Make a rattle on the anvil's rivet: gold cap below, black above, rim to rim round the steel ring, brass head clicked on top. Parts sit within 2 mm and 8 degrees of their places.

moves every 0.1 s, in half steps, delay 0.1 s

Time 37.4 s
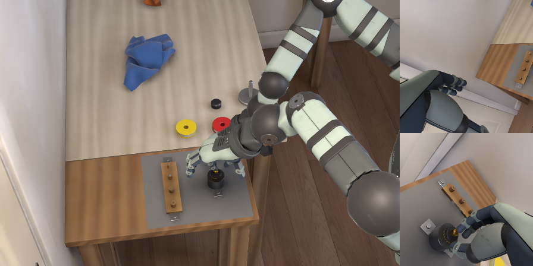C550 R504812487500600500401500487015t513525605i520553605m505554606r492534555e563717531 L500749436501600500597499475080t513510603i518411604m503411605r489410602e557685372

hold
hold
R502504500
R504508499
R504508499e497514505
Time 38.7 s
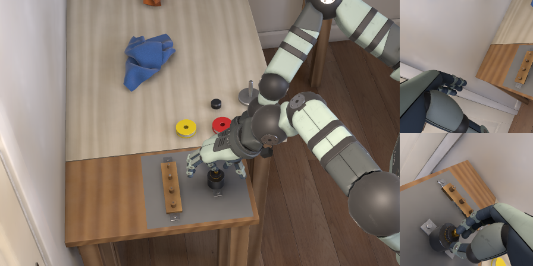C550 R503813487498600500401498487014t513525605i519549604m506553606r492534555e563720532 L501749436500600500597499475080t513510603i518411604m503411605r489410602e557685372

hold
R511518504i502509503
R511512504i502509503
R511508502i502509503
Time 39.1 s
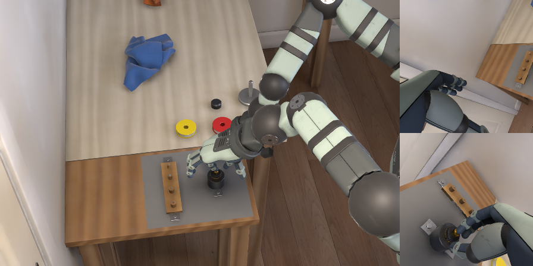C550 R504813487498600499401498487014t513525605i519551604m506553606r492534555e563720532 L501749435500600500597499475080t513510603i518411604m503411605r489410602e557685372

R510506500i501509502
R508502501
R506498499
R506496499i501504501
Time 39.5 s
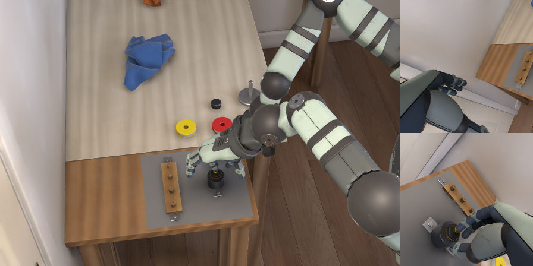C550 R505812487499600500401499487017t513525605i520556606m506553606r492534555e564719532 L500749436501600500597499475080t513510603i518411604m503411605r489410602e557685372

R504494499i500502500
Ri500499500
Ri499495499
Ri499494499
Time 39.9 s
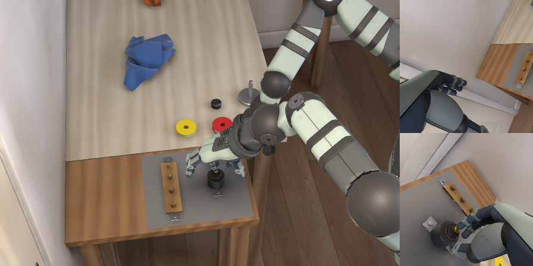C550 R505812487500600500401500487018t513525605i521559607m506553606r492534555e564718532 L500749436501600500597499475080t513510603i518411604m503411605r489410602e557685372

hold
R500498498
R490498492
R479500487
